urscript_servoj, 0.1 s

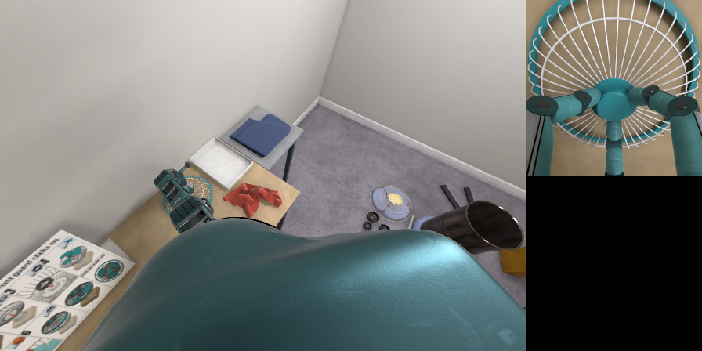R joints -18 38 33 -17 -33 -155, 603 154 68, 0 0 -100, -100 -8 0, 35, tips 0 -26 152, 22 13 152, -22 13 152. Torso joints 827. Base. Camera 90 -29 905, 44 -21 -87, -44 -90 0
servoj([-0.3194, 0.6709, 0.5725, -0.2887, -0.5790, -2.7130])
rq_move(195)
set_thumb([0.000, -0.026, 0.152])
set_index([0.022, 0.013, 0.152])
set_middle([-0.022, 0.013, 0.152])
set_torso([0.827])
set_base([0.000, 0.000, 0.0000])

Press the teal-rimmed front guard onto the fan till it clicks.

servoj([-0.3194, 0.6703, 0.5699, -0.2903, -0.5753, -2.7111])
rq_move(222)
set_thumb([0.000, -0.009, 0.145])
set_index([0.000, 0.000, 0.140])
set_middle([0.001, -0.001, 0.139])
set_torso([0.833])
set_base([0.000, 0.000, 0.0003])
